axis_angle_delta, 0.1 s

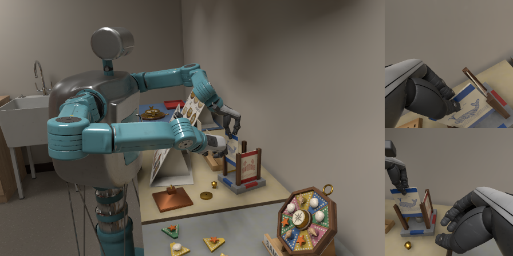R 486 -221 252, -19 68 -71, 97 26 0, 15, tips 15 32 124, 21 61 125, 4 62 126. L 554 9 231, 4 -1 -100, -83 -56 -3, 0, tips 16 -40 124, 19 -52 126, 5 -53 124. Base. Camera 566 -1136 648, -14 94 -32, 99 14 -4

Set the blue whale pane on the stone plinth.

right position: 0.0 0.0 0.0; gripper: 1.5; thumb: 0.0 0.0 0.0
left position: -0.1 0.0 -3.8; gripper: 0.0; thumb: 0.5 -2.0 -0.8; index: 0.0 1.1 -0.3; middle: -0.1 0.4 -0.2
